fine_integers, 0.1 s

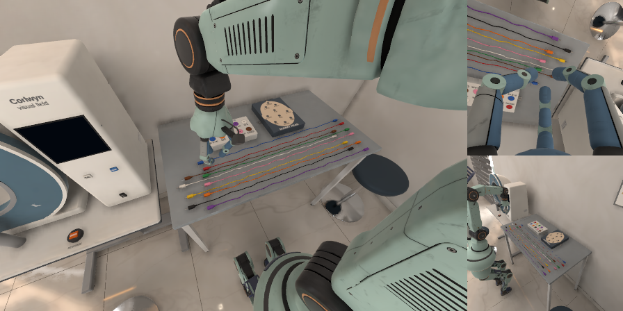R 320 129 284, -6 6 -100, 20 98 5, 24, tips 0 -20 146, 17 10 147, -17 10 147. Base. Head -22 52. Camera 45 182 629, 57 -23 -79, -37 -93 0
31969,12855,28447,-3059,-30622,-811,2389,0,-1996,14637,1734,975,14690,-1734,991,14652,0,0,0,-3823,9083

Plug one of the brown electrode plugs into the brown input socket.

32862,13078,27555,-5382,-29864,-1350,2420,0,-2092,14716,1770,984,14702,-1767,973,14703,1,-20,0,-3818,9083
